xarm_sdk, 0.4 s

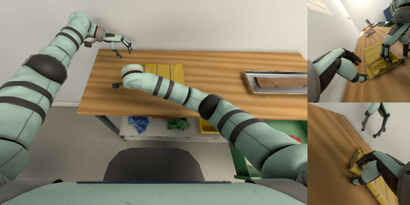R 510 89 865, 10 0 -100, 99 4 10, 43, tips 13 11 105, 18 67 105, 3 68 105. L 625 146 938, -17 -36 -92, -24 92 -32, 40, tips 13 -13 104, 18 -65 105, 3 -66 105. Base. Head 0 55. Camera 127 1 1354, 47 0 -88, 0 -100 0
right.set_servo_cartesian([509.9, 88.6, 864.9, 174.5, 0.0, 92.4])
right.set_gripper_position(458)
right.move_thumb(12.8, 11.5, 104.6)
right.move_index(18.1, 67.4, 105.3)
right.move_middle(3.2, 67.7, 105.4)
left.set_servo_cartesian([625.2, 146.2, 937.7, -160.9, -13.7, -170.3])
left.set_gripper_position(421)
left.move_thumb(12.7, -13.0, 104.5)
left.move_index(17.9, -65.5, 105.3)
left.move_middle(3.3, -65.6, 105.3)
base.move(0.0, 0.0, 0.0)
head.move(0.0, 54.9)

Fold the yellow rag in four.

right.set_servo_cartesian([512.9, 88.5, 861.4, 176.1, -0.1, 92.5])
right.set_gripper_position(289)
right.move_thumb(13.2, 24.7, 103.0)
right.move_index(17.1, 58.7, 104.4)
right.move_middle(3.3, 63.2, 104.4)
left.set_servo_cartesian([624.8, 146.1, 937.8, -160.9, -13.7, -170.3])
left.set_gripper_position(420)
left.move_thumb(12.8, -12.8, 104.5)
left.move_index(17.9, -65.2, 105.3)
left.move_middle(3.4, -65.2, 105.3)
base.move(0.0, -0.1, 0.0)
head.move(-0.1, 55.0)
